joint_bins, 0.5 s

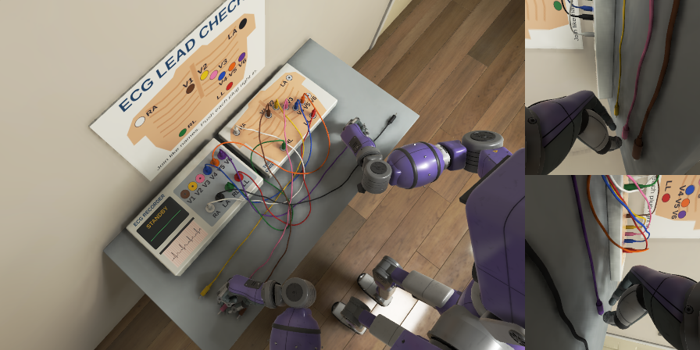R joints 53 42 -56 117 -21 -102 28, 482 -292 30, 9 -81 -57, 100 6 8, 5, tips 15 32 125, 15 62 126, 6 43 74, -10 40 66. L joints 46 54 -52 123 -19 -98 32, 447 353 31, 7 82 -57, -100 3 -8, 6, tips 15 -32 125, 15 -62 126, 6 -44 74, -10 -40 66. Torso joints 420. Base. Camera 401 243 1054, 20 -21 -96, -75 -66 -1

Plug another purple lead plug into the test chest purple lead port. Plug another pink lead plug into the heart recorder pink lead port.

123 125 126 118 123 136 135 14 128 128 128 128 128 128 128 128 128 128 128 128 124 123 125 117 121 135 134 17 128 128 128 128 128 128 128 128 128 128 128 128 128 128 128 128
